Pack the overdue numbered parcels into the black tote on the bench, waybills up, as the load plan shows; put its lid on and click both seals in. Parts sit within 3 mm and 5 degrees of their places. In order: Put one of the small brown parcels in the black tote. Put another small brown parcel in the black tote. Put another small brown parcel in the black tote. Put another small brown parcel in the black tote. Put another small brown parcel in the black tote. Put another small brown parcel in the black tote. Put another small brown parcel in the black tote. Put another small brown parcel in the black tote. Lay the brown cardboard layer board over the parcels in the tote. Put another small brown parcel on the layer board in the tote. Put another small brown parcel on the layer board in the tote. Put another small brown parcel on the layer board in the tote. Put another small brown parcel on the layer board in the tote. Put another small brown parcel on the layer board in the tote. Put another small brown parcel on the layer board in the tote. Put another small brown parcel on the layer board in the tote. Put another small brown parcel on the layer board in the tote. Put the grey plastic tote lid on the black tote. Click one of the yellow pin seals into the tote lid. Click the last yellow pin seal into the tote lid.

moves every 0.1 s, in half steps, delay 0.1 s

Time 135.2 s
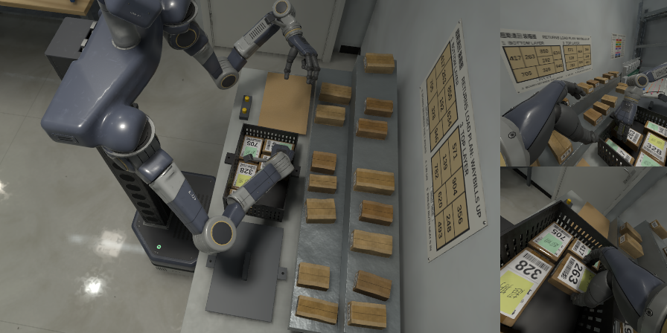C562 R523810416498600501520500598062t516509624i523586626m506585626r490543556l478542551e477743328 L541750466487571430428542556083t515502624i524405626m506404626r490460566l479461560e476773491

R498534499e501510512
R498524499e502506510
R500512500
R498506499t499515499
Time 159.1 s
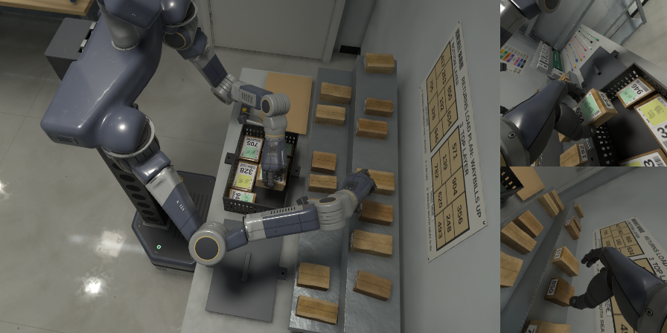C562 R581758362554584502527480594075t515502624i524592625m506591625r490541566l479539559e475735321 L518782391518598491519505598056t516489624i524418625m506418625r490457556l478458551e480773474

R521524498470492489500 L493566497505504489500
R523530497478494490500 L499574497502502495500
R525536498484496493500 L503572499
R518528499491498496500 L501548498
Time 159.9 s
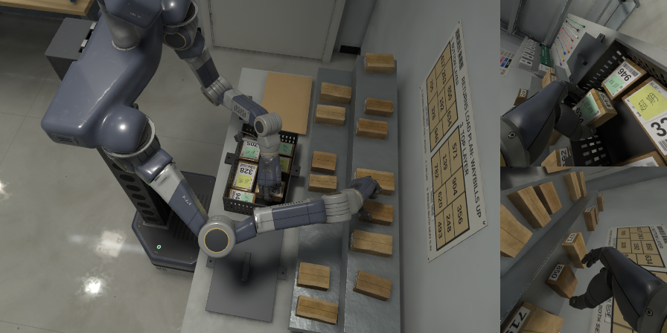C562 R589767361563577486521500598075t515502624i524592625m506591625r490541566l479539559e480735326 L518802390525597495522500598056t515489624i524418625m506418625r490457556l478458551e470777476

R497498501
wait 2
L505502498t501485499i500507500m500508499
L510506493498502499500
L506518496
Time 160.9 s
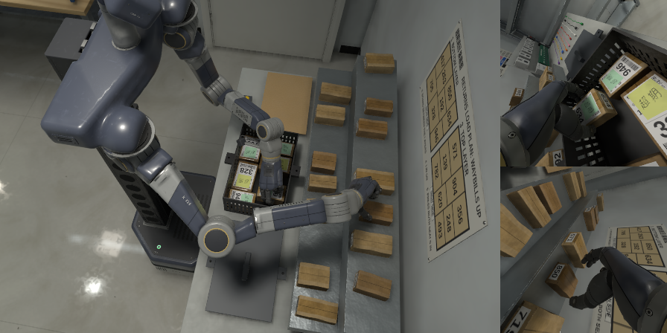C562 R589767361563577487521500598075t515502624i524592625m506591625r490541566l479539559e480735326 L520808389525597494522500597055t515488624i524418626m507418625r490457556l478458551e470777476

L497536503
L499526502
L499514502
hold
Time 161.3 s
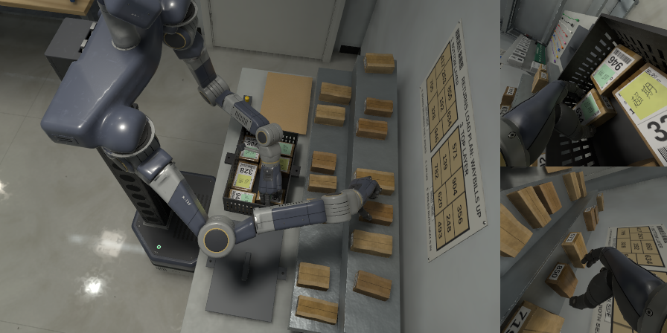C562 R589767361563577487521500598075t515502624i524592625m506591625r490541566l479539559e480735326 L519816389525597494522501597055t515488624i524418626m507418625r490457556l478458551e468777476

hold
R506524501e507502510 Lt501489499i499506499m500506499
R515548500501502498500e509512519 Lt500496500i500502500m500502500
R516552498 Lt500501500i500499500m500499500
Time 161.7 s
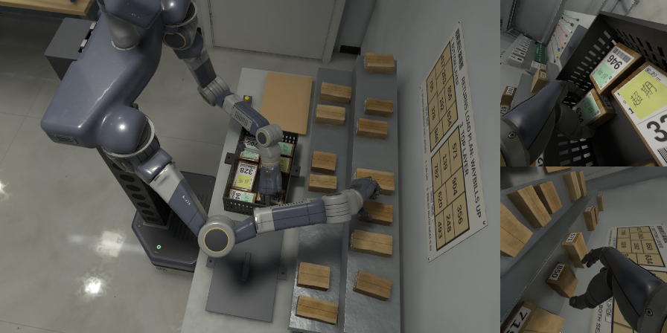C562 R589769361563577487521500598075t515502624i524592625m506591625r490541566l479539559e480735326 L519816389525597493522501597055t515488624i524418626m506418625r490457556l478458551e467777476

R513542499 L499500502498502499500t500502500i500498500m500498500
R509528500 L498494505486506502500t500503500i500497500m500497500
R504518502 L496488509471508507500t500504500i500496500m500496500
L495484511465508509500t500504500i500496500m500496500r500501502l500501504
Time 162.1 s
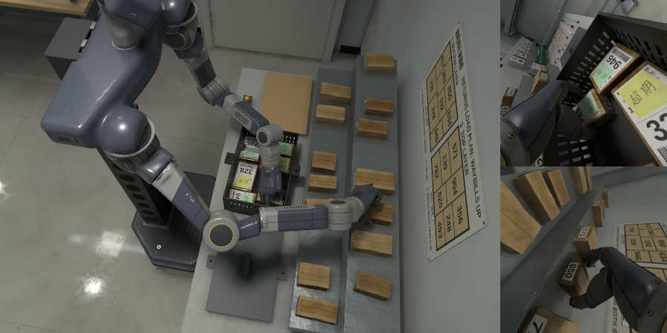C562 R593779360563577486522500598075t515502624i524592625m506591625r490541566l479539559e482738331 L519816389524596489524505597061t515491624i524415626m507415625r490457556l478458551e466778477

L496486514465508509500i500498500r500502506l500501503
L499488513465510509500t500501500m500499500r500501504l501502506
L500490511468508508500l501501503
L499492508480504504500r500500502l500500503
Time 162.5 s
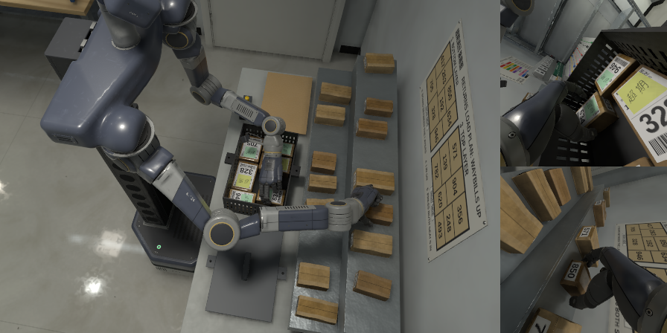C562 R593779360563576486522500598075t515502624i524592625m506591625r490541566l479539559e482738331 L518813391517591463530531590068t515495624i524412626m507412625r490459561l478460555e460779479

L498496504490502502500l500500502
R497498501 Lr500500502
Lr500500502
Lr500500502l501500501
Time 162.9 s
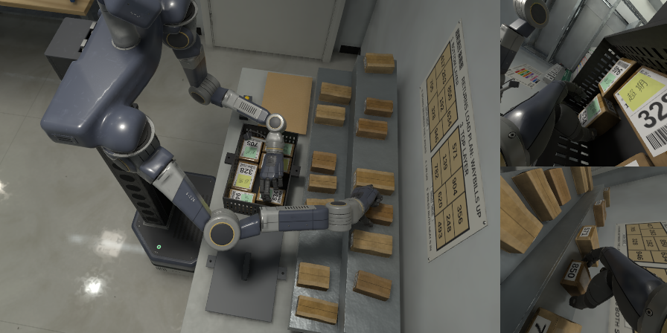C562 R593780360563576486522500598075t515502624i524592625m506591625r490541566l479539559e482738331 L519812391514587453531541586068t515495624i524412626m507412625r490459563l478461558e459779479

Lr500500502
Rt500504500i500496500m500496500 Lt500496500i500503500m500504500r500501502l500500501
Rt500512500i500488500m500488500 Lt500488500i500511500m500512500
Rt500512500i500488500m500488500 Lt500488500i500511500m500512500
Rt500511500i500490500m500490500 Lt500499500i499500500m500501500
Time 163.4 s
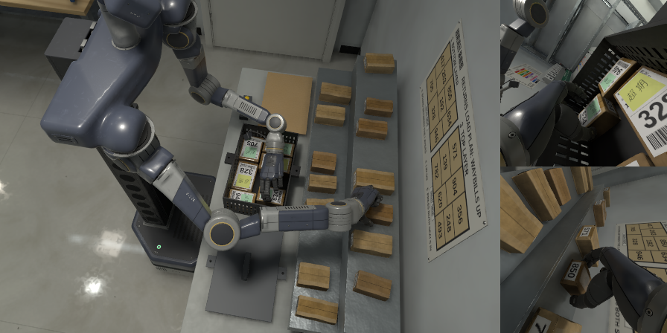C562 R593780360563576486522500598065t515506625i524587625m506587625r490541566l479539559e482738331 L519812391514587453531541586059t515491624i524416626m507416625r490460566l478461559e459779479

Rt500499500i500500499m500499500 Lt501498500i499497500m500498500r500500499l501500499
Rt500506500i500499500m500498499r500500499l500501500 Lt501497500i499498500m500498500r500500497l501500498
Rt501512499i500496500m500496499r500500497l500501498 Lt501490499i500506499m500506499l501500497
Rt501516499i499494500m500494499l501500497 Lt500490499i500507499r500500497
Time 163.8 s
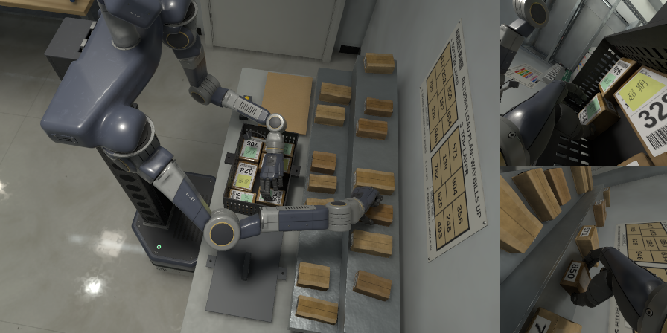C562 R593780360563576486522500598057t515509625i524582625m506582626r490541566l479539559e482738331 L519812391514587453531541586051t515486624i523418626m507420626r490460565l479461558e459779479

Rt501514499r500500497l501501497 Lt500490498i500507499m500507498r500500497l500500498
Rt501515498i499491499m500491498r500500497l501501498 Lt500490499i500506500m500506499r500500497l500500498
Rr500500497l500500498 Lt499505501i500500501m500499501r500500502l500500503
Rr500500497l500500498 Lt499509502
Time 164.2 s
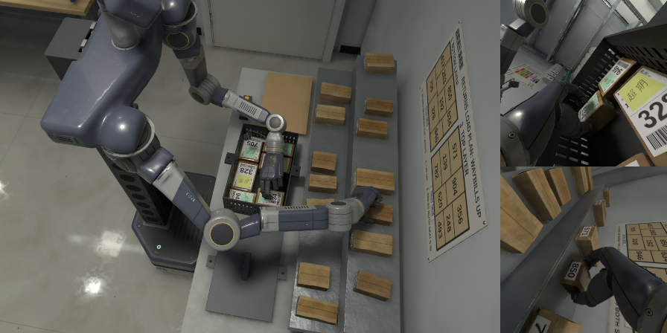C562 R593780360563576486522500598055t515512625i523581625m506582625r490541562l479540556e482738331 L519812391514587453531541586032t516474623i523427625m507428624r490460561l479460555e459779479

Lt499511501r500500503
Rr500501497l500501498 L496500494t500504500r500500502
L495502487t501500500r500500502
L495502482t501498500
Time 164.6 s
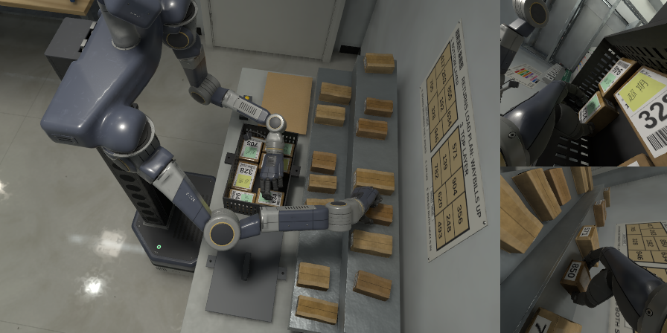C562 R593780360563576486522500598054t515511624i523581625m507581625r490541559l479540553e482738331 L518812391514587453531541586043t514484625i523425626m507425625r490460564l479461559e459779479

Rr499501499l500501498 L495502482
L493502482t500498500
L494502484t500498500
Rt500515499r500501499 L495500487
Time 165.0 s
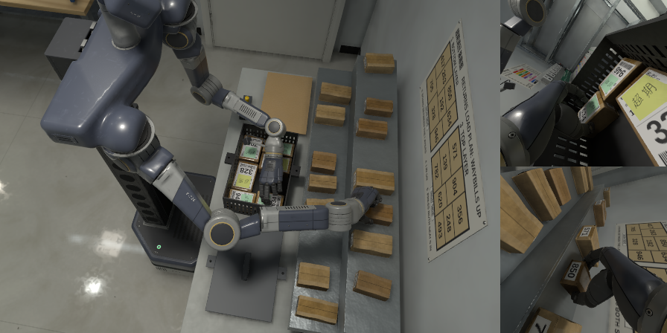C562 R593780360563576486522500598054t515511624i523581625m507581625r490542557l478541551e482738331 L518813387514587453531541586042t515483625i523425626m507425625r490460566l479461559e461779478

L497500492t500498500
L497500497
hold
Lt500499499
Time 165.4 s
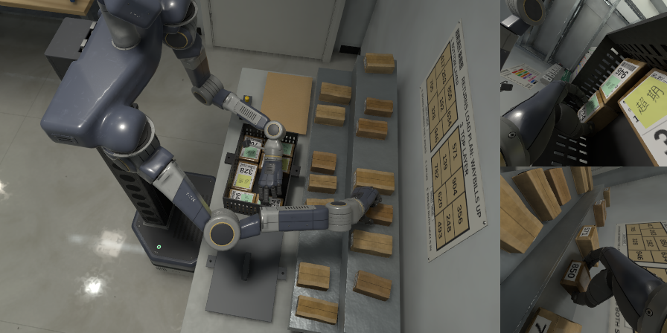C562 R593780360563576486522500598054t515511624i523581625m507581625r490543556l478542551e482738331 L517813384514587453531541586041t515481625i523425626m507425625r490460566l479461559e462779478

hold
Lt500501500
R497490503 L498496504
R495476502 L500492509
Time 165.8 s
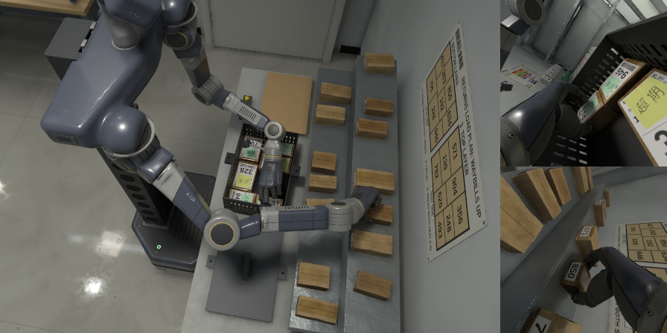C562 R593780360563577486522500598054t515511624i523580625m507581625r490543556l478542551e482738331 L517813384514587453531541586041t515481624i523425626m507425625r490460566l479461559e462779478

R488456503 L501476513
R476432505 L499450513
R474434504e491476472 L498430510
R483464503 L496426509
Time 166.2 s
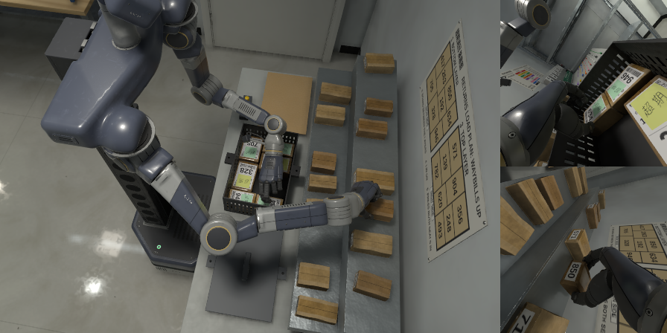C562 R590769361563576486522500598054t515511624i523580625m507581625r490543556l478542551e480736328 L517805386514587453531541586041t515482624i523425626m507425625r490460566l479461559e461779478

L499428508
L499434508501500503500
L499446508
L498466505
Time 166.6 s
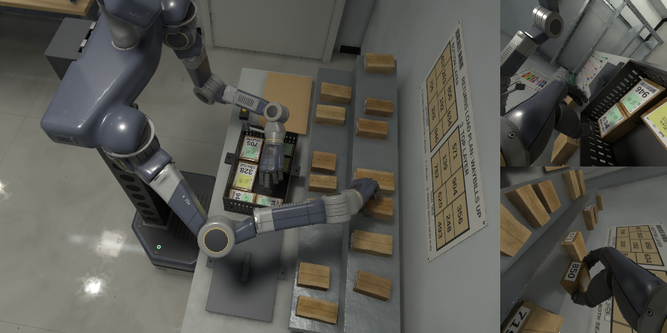C562 R589767361563577486522500598054t515511624i523580625m507581625r490543556l478542551e480734325 L517791388513588454530541586041t515482624i523425626m507425625r490460566l479461559e463778478

L497484503
hold
hold
hold
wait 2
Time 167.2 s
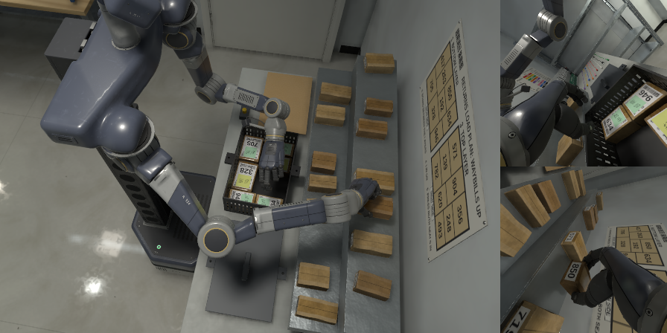C562 R589767361563577486522500598054t515511624i523580625m507581625r490543556l478542551e480734325 L517788388513588454530541586041t515482624i523425626m507425625r490460566l479461559e465778478

R498498504
hold
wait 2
L499498502
L503494503
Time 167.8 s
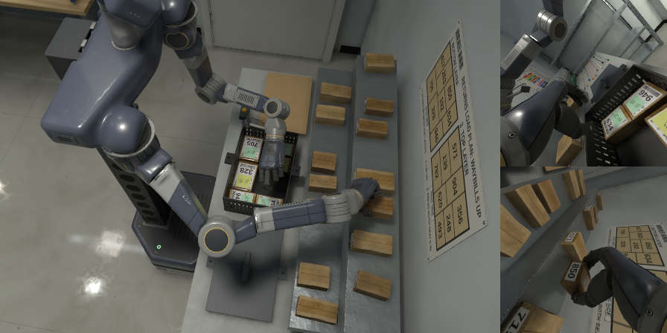C562 R589767361563577486522500598054t515511624i523580625m507581625r490543556l478542551e480734325 L517788388513588454530541586041t515482624i523425626m507425625r490460566l479461559e465778478

L511486509497496503500e516496509
L523478517495492506500e519494515
L532470525494488508500e523492517
L540464533492486512500e527490523
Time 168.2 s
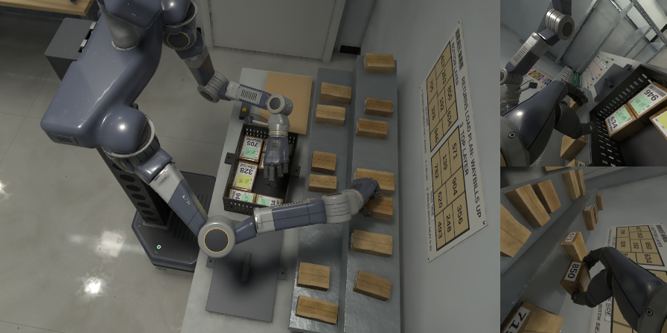C562 R589767361563576486522500598054t515511624i523580625m507581625r490543556l478542551e480734325 L521784391512587452525544586041t515482624i523425626m507425625r490460566l479461559e467777480

L547456543492484514500e531488529
L550452555493482516500e532484536
L550448564491480520500e530480546
L550448575490478522500e527478556
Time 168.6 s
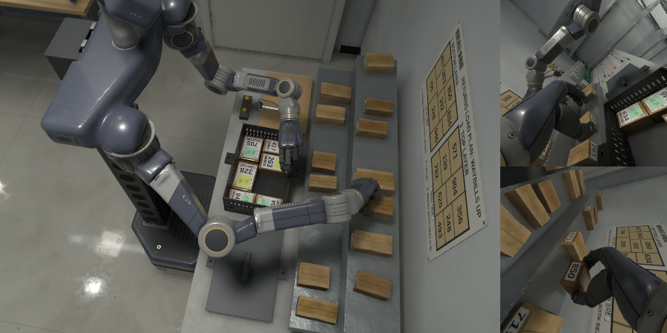C562 R590767361563576486522500598054t515511624i523580625m507581625r490543556l478542551e480734325 L531774401509585448509551586041t515482624i523425626m507425625r490460566l479461559e473775486

L547450587491478525500e522476563
L542452593493476525500e515472568
L535456599492476527500e506468575
L524458603491476529500e496466577
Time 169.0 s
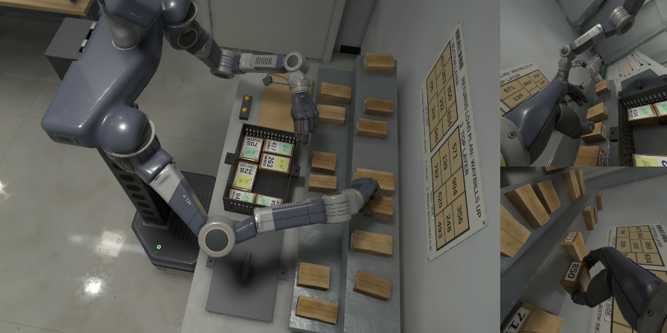C562 R590767361563576486522500598054t515511624i523580625m507581625r490543556l478542551e480734325 L541764420503583444484556581041t515482624i523425626m507425625r490460566l479461559e477770500

L517462604493476530500e488464576
L511468603493476530500e481462572
L504472598493478530500e473464569
Rt502516498i500493499m499493499 L496476592493478530500e469464560
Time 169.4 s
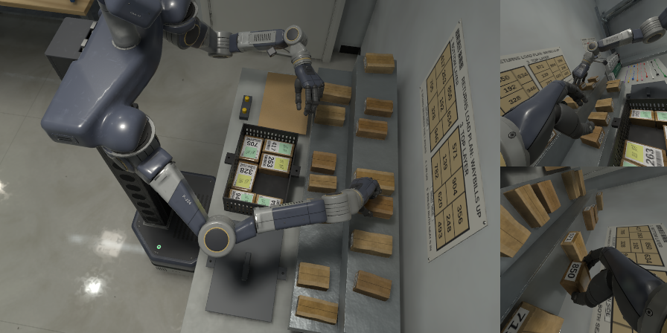C562 R589767361563576486522500598054t515511624i523580625m507581625r490543556l478542551e480734325 L544756442495579439457554572041t515482624i523425626m507425625r490460566l479461559e473762516

L491480584494480528500e466466553
L490484572493482525500e466468546
L490488561495484522500e468474536
L489490550494486517500e473478527
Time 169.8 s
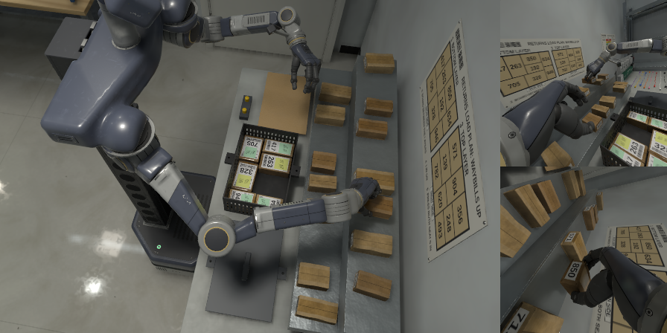C562 R589767361563576486522500598054t516512624i524581625m506581625r490543556l478542551e480734325 L543752460489574433436546561041t515482624i523425626m507425625r490460566l479461559e465755528

Rt500515499m500492499 L491492535496490514500e480484520
L493494521499494508500e490490513
L496496509498498504500e498494505
hold
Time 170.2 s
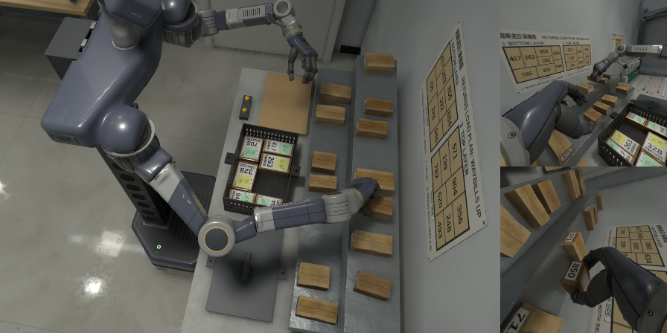C562 R589767361563576486522500598054t516511625i524581625m506581626r490543556l478542551e480734325 L541750467488571430428542556041t515482624i523425626m507425625r490460566l479461559e459752533

hold
hold
Rt499515498
L496498498
hold
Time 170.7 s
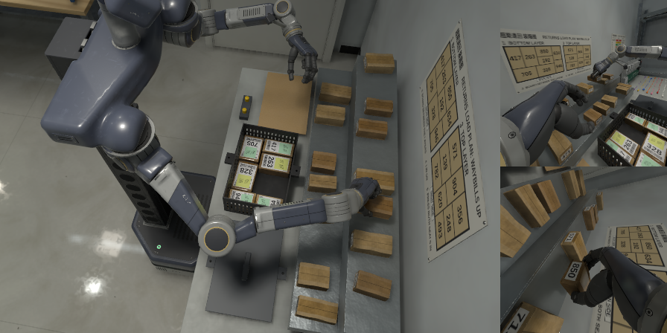C562 R590767361563576486522500598054t516511625i524581625m506581626r490543556l478542551e480734325 L541750467487570430428542556041t515482624i523425626m507425625r490460566l479461559e459752533

L497498497
hold
hold
hold
R492494503504502500500 L496498494498500499500t500509500i500491500m500491500
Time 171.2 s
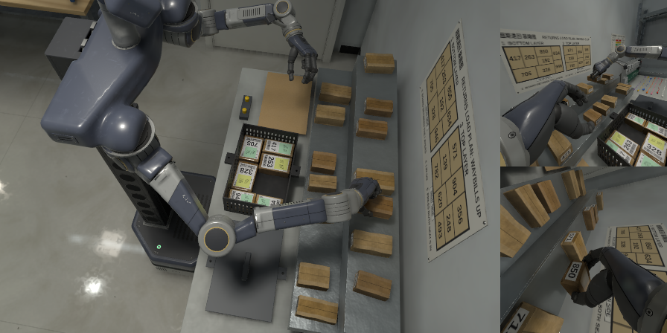C562 R590767361563576486522500598054t515511624i524581625m506581626r490543556l478542551e480734325 L541750466487570430428542556041t515482624i523425626m507425625r490460566l479461559e459752533

R486490507511502500500 L497498488496498498500t500517500i500482500m500483500
R478488510519504502500 L497496483495498496500t500521500i500479500m500479500
R469484515524504504500 L496496480494498495500
R463480519529506504500 L496496474492498494500
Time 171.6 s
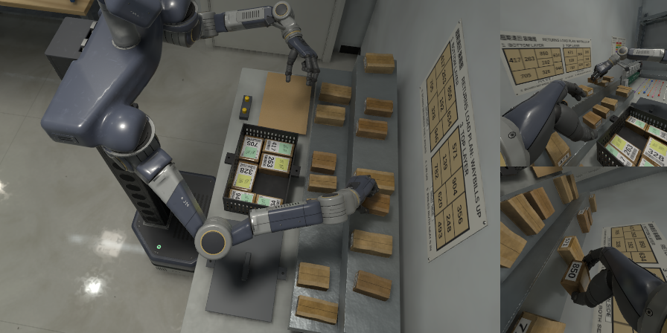C562 R586765363562578493524490597054t515511624i524581625m506581626r490543556l478542551e478736325 L541750463489569428429545554079t515500625i523405626m507406626r490460566l479461559e459753532

R459478523535506505500 L497496468489498495500
R457476522538508504500 L497494463487498494500
R457476522538508504500e463534494 L498494460486498492500
R457476522538508504500e464534497 L497494457484496491500
